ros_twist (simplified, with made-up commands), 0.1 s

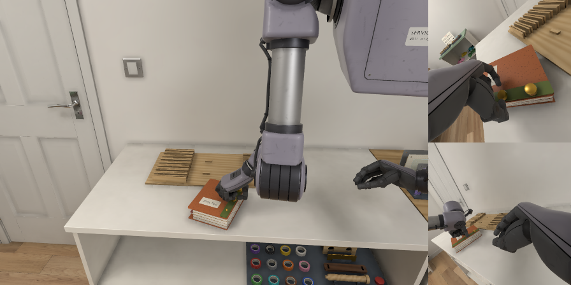R 212 -17 194, -19 83 -53, 92 34 20, 4, tips 15 37 125, 21 57 125, 5 57 125, -12 57 122, -30 58 110. L 213 363 58, 2 0 -100, 20 -98 1, 18, tips 16 -23 109, 23 -69 110, 5 -43 74, -11 -40 66, -27 -37 59. Base. Camera -559 207 690, 85 24 -46, 26 -97 -2

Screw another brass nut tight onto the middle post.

right_twist: {linear: {x: 0.000, y: 0.000, z: 0.000}, angular: {x: 0.00, y: 0.00, z: 0.00}}
right_gripper: {position: 0.004}
right_thumb: {thumb_x: 0.000, thumb_y: 0.000, thumb_z: 0.000}
right_index: {index_x: 0.000, index_y: 0.000, index_z: 0.000}
right_middle: {middle_x: 0.000, middle_y: 0.000, middle_z: 0.000}
right_ring: {ring_x: 0.000, ring_y: 0.000, ring_z: 0.000}
right_little: {little_x: 0.000, little_y: 0.000, little_z: 0.000}
left_twist: {linear: {x: 0.001, y: -0.011, z: -0.001}, angular: {x: 0.00, y: -0.01, z: 1.93}}
left_gripper: {position: 0.018}
left_thumb: {thumb_x: 0.000, thumb_y: 0.000, thumb_z: 0.000}
left_index: {index_x: 0.000, index_y: 0.000, index_z: 0.000}
left_middle: {middle_x: 0.000, middle_y: 0.000, middle_z: 0.000}
left_ring: {ring_x: 0.000, ring_y: 0.000, ring_z: 0.000}
left_little: {little_x: 0.000, little_y: 0.000, little_z: 0.000}
cmd_vel: {linear: {x: 0.000, y: 0.000}, angular: {z: 0.00}}
